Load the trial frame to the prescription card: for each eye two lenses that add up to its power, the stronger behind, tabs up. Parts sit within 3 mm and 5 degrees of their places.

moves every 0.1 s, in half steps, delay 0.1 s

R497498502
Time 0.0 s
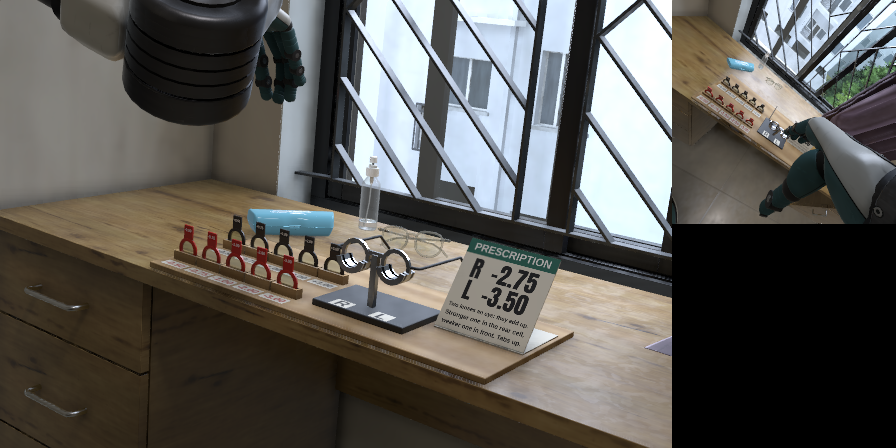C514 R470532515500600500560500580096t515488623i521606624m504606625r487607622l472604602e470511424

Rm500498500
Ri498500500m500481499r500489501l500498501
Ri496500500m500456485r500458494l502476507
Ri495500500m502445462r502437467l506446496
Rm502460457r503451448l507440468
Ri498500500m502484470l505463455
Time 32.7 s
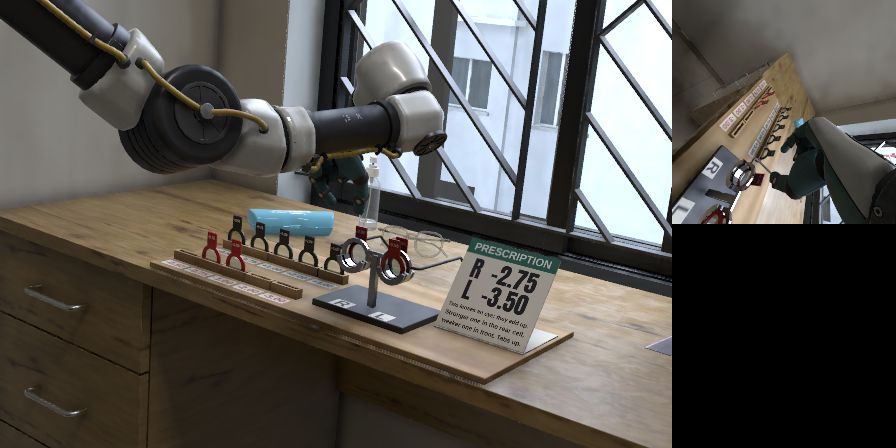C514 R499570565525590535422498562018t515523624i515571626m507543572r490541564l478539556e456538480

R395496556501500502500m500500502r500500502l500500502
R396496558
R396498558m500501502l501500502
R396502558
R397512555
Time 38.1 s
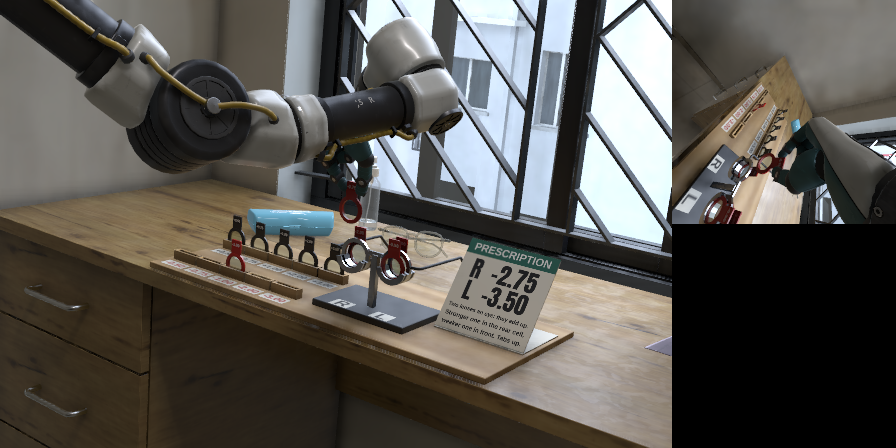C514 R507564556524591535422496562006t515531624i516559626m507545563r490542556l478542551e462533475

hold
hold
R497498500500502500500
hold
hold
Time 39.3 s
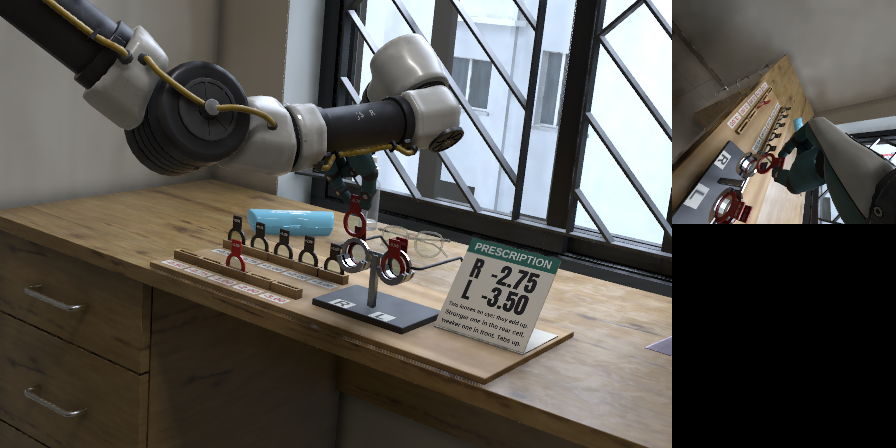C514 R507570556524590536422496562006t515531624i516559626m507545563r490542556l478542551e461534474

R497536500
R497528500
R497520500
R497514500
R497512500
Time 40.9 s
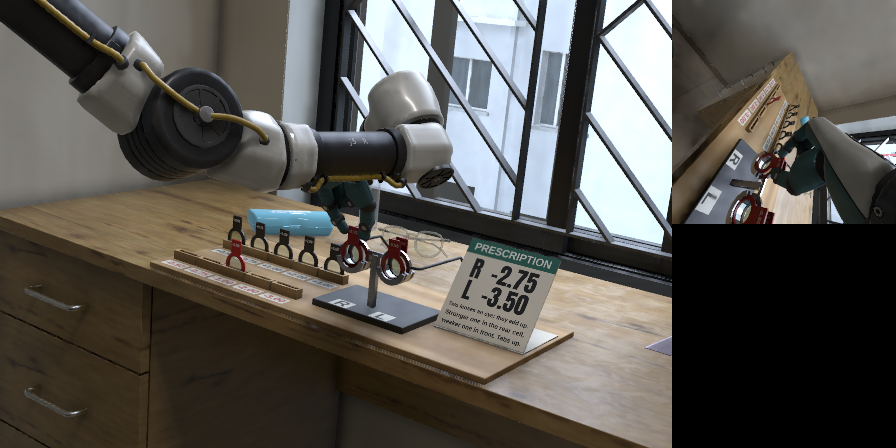C514 R507577556524590536422496562014t515526624i515565626m507545564r490542556l478542551e460535475

R495440493t500488500i500515500m499499504r500499506l500499504
R496430488t500494500i500508500m499500506r500500504l500499503
R495424479m500500506r500499503l500501504
R492426474r500500502l501499504
R491442477r500500502l501499504
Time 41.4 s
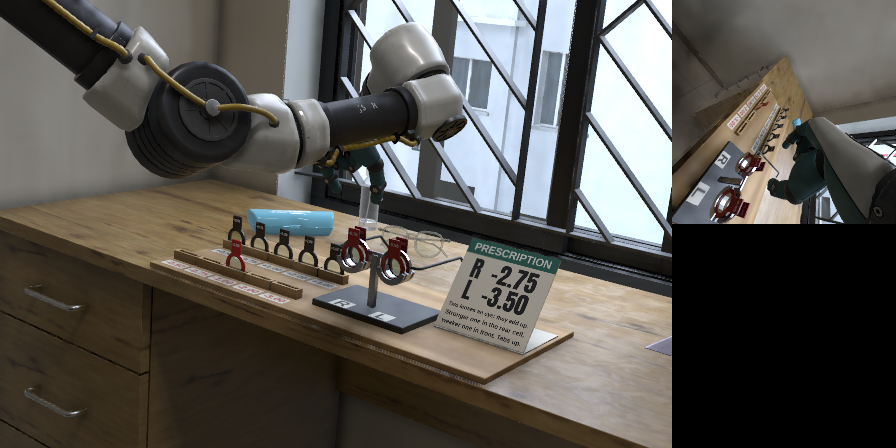C514 R507561553524590536422496562033t515514624i515580625m507544573r490539563l478540557e463533471

R493462483r500500502
R494482492r500500502
hold
Rr500501501
hold
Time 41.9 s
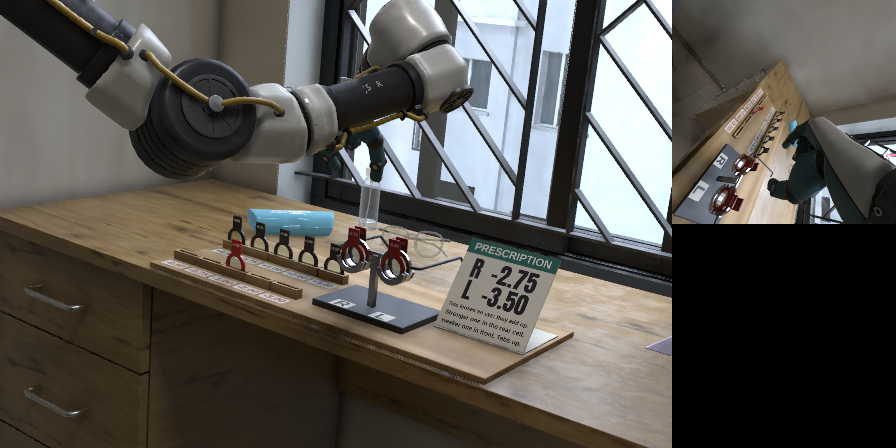C514 R506557551524590536422496562033t515514624i515580625m507544574r490540565l479539560e464533469

R497496499
hold
hold
Rm499500501
hold
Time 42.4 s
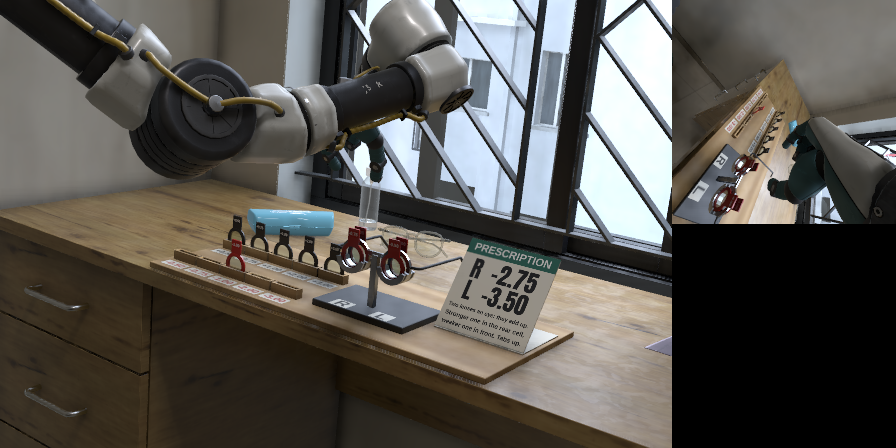C514 R506557551524590536422496562033t515514624i515580625m506544574r490540566l479539560e464533469

hold
hold
hold
hold
hold
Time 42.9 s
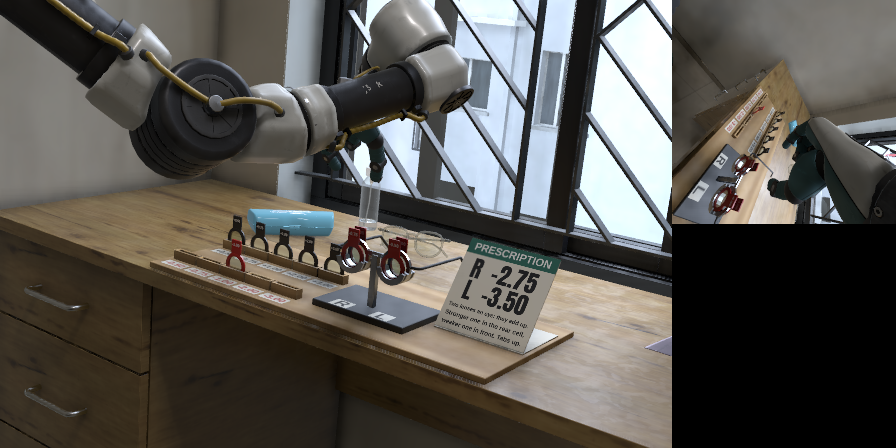C514 R506557551524590536422496562033t515514624i515580625m506544574r490540566l479539560e464533469

done
